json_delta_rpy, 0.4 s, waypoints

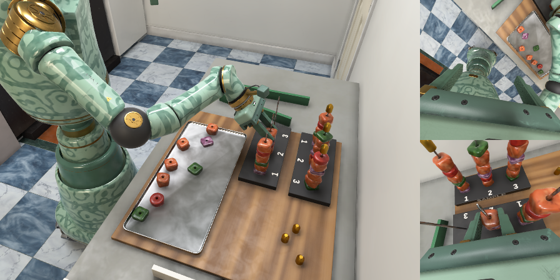R 630 -351 923, 61 -35 -71, -50 -87 -1, 33. L 342 -67 1237, 0 0 -100, 0 -100 0, 110. Base. Camera 340 -984 1539, 12 71 -69, 98 -17 0

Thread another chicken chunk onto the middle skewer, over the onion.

{"right": {"position": {"x": -0.5, "y": 0.0, "z": 0.3}, "grip": 0.40}, "left": {"position": {"x": -0.2, "y": 0.0, "z": 0.0}}, "base": {"forward": 0.1, "left": 0.1, "turn_left": 0.0}}
